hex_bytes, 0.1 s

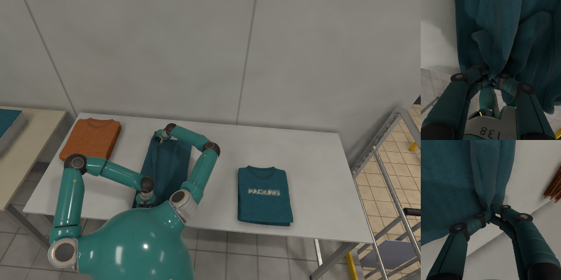R -282 1301 1168, -45 79 41, -85 -52 6, 0, tips 0 -7 147, 12 7 147, -12 5 147. L -285 1289 671, -17 99 1, 99 16 4, 0, tips 0 9 146, 12 -4 147, -12 -4 147. Base. Camera 1332, 3 74 67, 100 -4 0

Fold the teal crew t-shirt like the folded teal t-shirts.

7FE8047FA800800800FFF8007F1808800800800800800800800800800800800800FFF800800800800800800800800800800800800
